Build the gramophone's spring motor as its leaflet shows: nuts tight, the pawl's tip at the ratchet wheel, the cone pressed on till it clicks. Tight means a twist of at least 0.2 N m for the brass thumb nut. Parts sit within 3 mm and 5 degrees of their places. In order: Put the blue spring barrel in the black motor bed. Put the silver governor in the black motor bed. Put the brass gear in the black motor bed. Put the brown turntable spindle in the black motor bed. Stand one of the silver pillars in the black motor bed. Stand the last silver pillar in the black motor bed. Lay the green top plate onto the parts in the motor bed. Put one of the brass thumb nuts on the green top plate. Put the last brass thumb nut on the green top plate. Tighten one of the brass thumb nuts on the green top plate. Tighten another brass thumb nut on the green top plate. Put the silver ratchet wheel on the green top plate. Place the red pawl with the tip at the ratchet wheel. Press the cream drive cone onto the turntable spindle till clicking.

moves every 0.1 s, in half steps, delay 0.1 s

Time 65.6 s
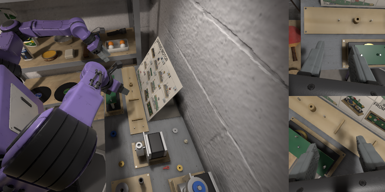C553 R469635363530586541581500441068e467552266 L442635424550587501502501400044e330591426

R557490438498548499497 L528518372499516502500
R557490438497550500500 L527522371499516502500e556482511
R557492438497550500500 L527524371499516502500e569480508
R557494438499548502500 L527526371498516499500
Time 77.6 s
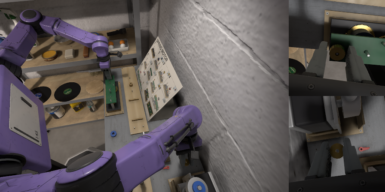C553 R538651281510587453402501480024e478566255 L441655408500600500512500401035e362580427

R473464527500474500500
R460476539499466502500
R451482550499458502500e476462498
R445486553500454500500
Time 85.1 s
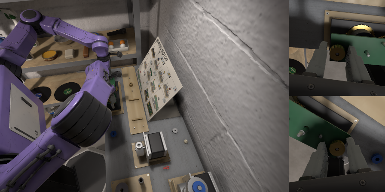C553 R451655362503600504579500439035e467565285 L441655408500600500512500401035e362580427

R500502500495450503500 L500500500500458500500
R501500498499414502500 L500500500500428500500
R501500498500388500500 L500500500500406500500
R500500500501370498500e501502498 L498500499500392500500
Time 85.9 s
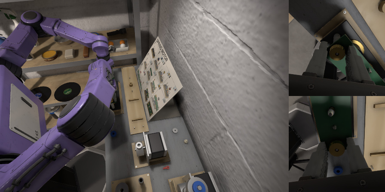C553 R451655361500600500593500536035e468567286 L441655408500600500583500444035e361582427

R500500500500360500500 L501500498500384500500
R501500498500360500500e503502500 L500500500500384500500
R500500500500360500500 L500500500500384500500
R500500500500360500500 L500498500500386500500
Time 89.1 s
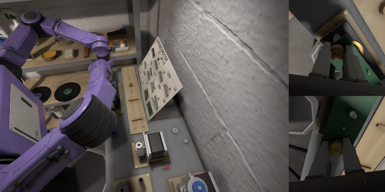C553 R451656361500600500580500560024e469568286 L441655408500600500574500433024e362582427

R499500502500642500500 L500500500500640500500
R499500502500642500500e493492505 L499500502500640500500
R499500502500640500500 L499500502500640500500
R499500502500640500500 L499500502500640500500
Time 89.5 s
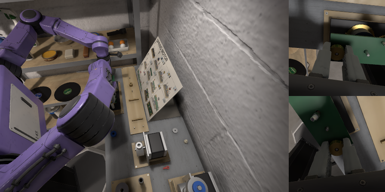C553 R451656361500600500598500480024e468567286 L441655408500600500500500400024e362580427

R499500502500640500500 L499500502500640500500
R502500501500640500500e490488502 L499500502500640500500
R502500501500640500500 L499500502500640500500
R502500501500640500500 L499500502500640500500
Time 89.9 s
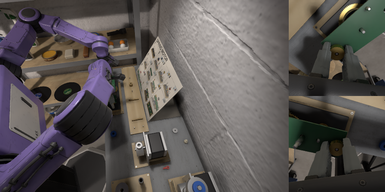C553 R451656361500600500551500414024e467566287 L441655408500600500426500432024e362578426

R502500501500640500500 L500500503500638500500
R500500500500640500500 L500500503500638500500
R500500500500640500500e488484505 L500498503500640500500
R500500500500640500500 L500498503500640500500
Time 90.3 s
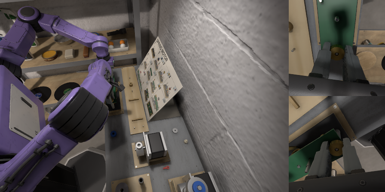C553 R451656361500600500471500404024e465564287 L441655408500600500400500508024e362577426

R500500500500638500500 L500498503500638500500
R500498500500624500500 L500498503501624498500
R500498500500606500500 L500498503501606498500
R500498500500570500500 L500498503501570498500
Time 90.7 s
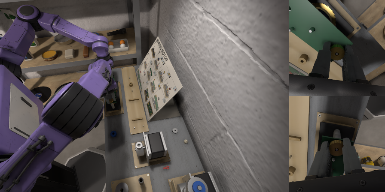C553 R451656362500600500412500452024e463561288 L441655408500600499435500576024e363575425

R500498500500536500500 L500498503500536500500
hold
hold
hold
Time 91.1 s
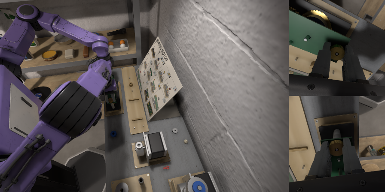C553 R451656362500600500404500474024e462561288 L441656408500600499455500589024e363575425

L500498503501500498500
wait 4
L500500500500500500500
hold
hold
hold
R500496500500500500511 L500500500500500500511
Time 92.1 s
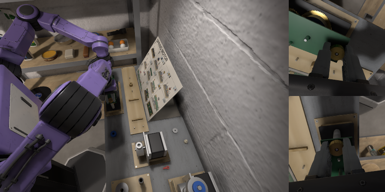C553 R451656362500600500404500474024e462561288 L441656408500600500456500590024e363574425

hold
hold
hold
R500500497500494500500 L500500500500492500500
R500500497500472500500 L500498500500468500500
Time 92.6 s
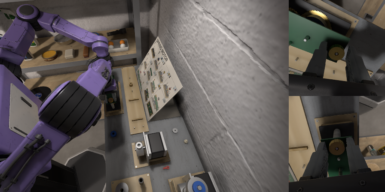C553 R451655362500600500404500474035e462560288 L441656408500600500456500590035e363575425

R498500499500442500500 L502498501500440500500
R500500500500410500500 L500498500500410500500
R500500500500386500500 L500500500502386501500
R500500500500374500500 L500500500502374501500
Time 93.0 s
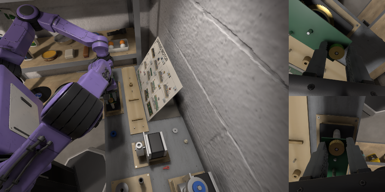C553 R451655361500600500415500448035e463561288 L441655408500600500432500573035e363575425

R500500500500370500500 L500500500500368500500
R500500500500368500500e507510498 L500500500500368500500
R500500500500366500500 L500500500500366500500
R500500500500366500500 L500498500500366500500
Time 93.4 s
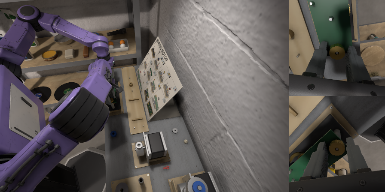C553 R451655361500600500474500403035e465564287 L441655408500600500400500505035e363576426

R500500500500366500500 L500498500500366500500
R500500500500368500500 L500500500500368500500
R500500500502368501500 L498500499500368500500
R500500500503368500500e505504497 L500500500501368498500
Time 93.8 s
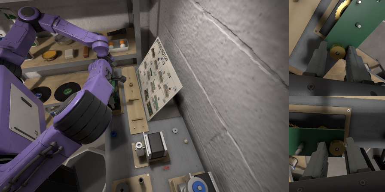C553 R451655361500600499551500414035e467566287 L441655408500600500426499433035e363577426

R500500500501366498500 L500500500500366500500
R498500499501366498500 L500500500500366500500
R498500499500366500500 L500500500500366500500
R500500500500368500500 L500500500502368501500e496514505
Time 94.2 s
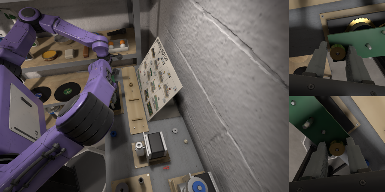C553 R451655361500600500597500476035e468567286 L441655408500600500496500400035e362578426

R500500500500368500500 L501500498502368501500
R500500500500368500500 L501500498500368500500
R501500498500366500500 L500500500500366500500
R501500498500366500500e501502498 L498498499500366500500
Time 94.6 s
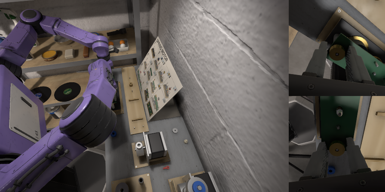C553 R451655361500600500586500552035e469568286 L441655408500600500568500427035e362580427

R500498500500366500500 L498500499500366500500
R500498500500368500500 L498500499500368500500
R500498500500368500500 L500500500500368500500
R500500500500368500500 L500500500500368500500
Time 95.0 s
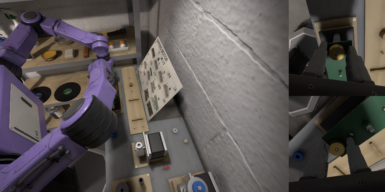C553 R451655361500600500523500597035e469569286 L441655408500600500600500497035e361582427

R500500500500366500500 L500500500500366500500
R500502500500366500500 L500500500500366500500
R500500500500370500500e500500500 L500500500500370500500
R500500500500386500500 L500500500500386500500
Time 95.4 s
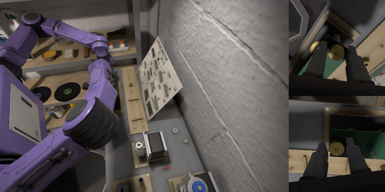C553 R451655361500600500447500585035e470570285 L441655408500600500572500569035e361584428

R500500500500410500500 L500500500500408500500
R498500499500444500500 L500498500500444500500
hold
L500500500500492500500
